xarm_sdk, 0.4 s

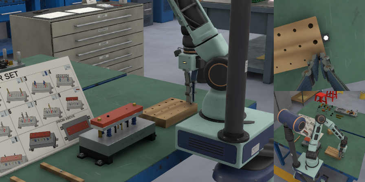R 304 -240 883, -1 0 -100, 0 -100 0, 7. Base. Camera -624 1220 1484, 60 -73 -32, -77 -63 -1
arm.set_servo_cartesian([303.8, -240.4, 883.3, -179.9, 0.6, 0.0])
arm.set_gripper_position(41)
base.move(0.0, 0.0, 0.0)

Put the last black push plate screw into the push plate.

arm.set_servo_cartesian([305.7, -200.4, 921.0, -179.9, 0.5, 0.0])
arm.set_gripper_position(0)
base.move(0.1, 0.1, 0.0)
